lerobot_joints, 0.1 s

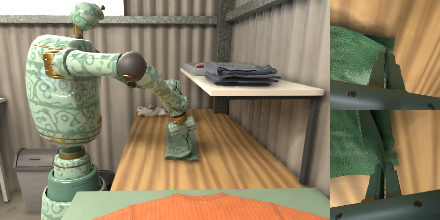R joints 102 30 -125 91 -123 54 -31, 574 -179 826, 33 4 -94, 94 -3 33, 5. L joints 59 43 -57 82 76 -88 -33, 601 319 824, 32 3 -95, 95 -3 32, 5. Torso joints 304. Base. Camera 441 -1188 1229, 3 97 -23, 100 -3 0
{"right_j1.pos": 101.6, "right_j2.pos": 30.2, "right_j3.pos": -125.0, "right_j4.pos": 90.7, "right_j5.pos": -123.0, "right_j6.pos": 54.3, "right_j7.pos": -30.5, "right_grip.pos": 4, "left_j1.pos": 58.8, "left_j2.pos": 42.9, "left_j3.pos": -56.9, "left_j4.pos": 81.6, "left_j5.pos": 76.2, "left_j6.pos": -88.1, "left_j7.pos": -33.5, "left_grip.pos": 4, "t1.pos": 303.9, "forward.pos": 0.0, "left.pos": 0.0, "turn_left.pos": 0.0}

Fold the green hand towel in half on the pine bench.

{"right_j1.pos": 98.5, "right_j2.pos": 28.9, "right_j3.pos": -124.9, "right_j4.pos": 87.1, "right_j5.pos": -124.5, "right_j6.pos": 52.0, "right_j7.pos": -29.8, "right_grip.pos": 0, "left_j1.pos": 57.8, "left_j2.pos": 40.8, "left_j3.pos": -57.1, "left_j4.pos": 77.5, "left_j5.pos": 72.8, "left_j6.pos": -83.7, "left_j7.pos": -36.3, "left_grip.pos": 0, "t1.pos": 304.0, "forward.pos": -0.1, "left.pos": 0.0, "turn_left.pos": 0.0}
